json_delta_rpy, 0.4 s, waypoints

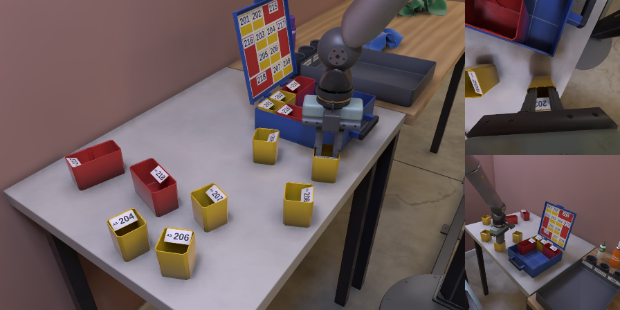R 219 -360 53, 0 0 -100, -39 92 0, 23. Camera 891 -95 540, -65 -50 -57, -59 81 -3

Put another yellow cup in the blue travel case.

{"arm": {"position": {"x": 0.0, "y": 0.1, "z": 6.7}, "rotation": {"roll": -0.1, "pitch": 0.0, "yaw": 0.0}, "grip": 0.29}}
